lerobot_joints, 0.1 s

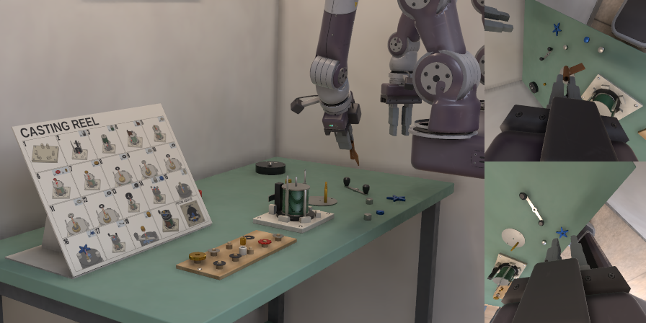R joints 11 10 22 127 1 22 33, 325 -241 1022, -1 1 -100, -71 -71 0, 23. L joints 0 17 21 132 88 40 107, 336 47 1035, 11 -64 -76, -17 75 -64, 11. Torso joints 790. Base. Camera -420 1584 1348, 55 -81 -21, -83 -56 1
{"right_j1.pos": 11.3, "right_j2.pos": 9.9, "right_j3.pos": 22.1, "right_j4.pos": 126.8, "right_j5.pos": 0.5, "right_j6.pos": 21.5, "right_j7.pos": 33.1, "right_grip.pos": 24, "left_j1.pos": 0.0, "left_j2.pos": 17.4, "left_j3.pos": 21.1, "left_j4.pos": 132.2, "left_j5.pos": 88.3, "left_j6.pos": 39.6, "left_j7.pos": 106.8, "left_grip.pos": 11, "t1.pos": 790.1, "forward.pos": 0.0, "left.pos": 0.0, "turn_left.pos": 0.0}

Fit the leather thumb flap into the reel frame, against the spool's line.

{"right_j1.pos": 11.3, "right_j2.pos": 9.9, "right_j3.pos": 22.1, "right_j4.pos": 126.8, "right_j5.pos": 0.5, "right_j6.pos": 21.5, "right_j7.pos": 33.1, "right_grip.pos": 24, "left_j1.pos": -0.6, "left_j2.pos": 14.8, "left_j3.pos": 22.4, "left_j4.pos": 130.3, "left_j5.pos": 82.9, "left_j6.pos": 35.6, "left_j7.pos": 92.1, "left_grip.pos": 9, "t1.pos": 790.1, "forward.pos": 0.1, "left.pos": 0.2, "turn_left.pos": 0.0}
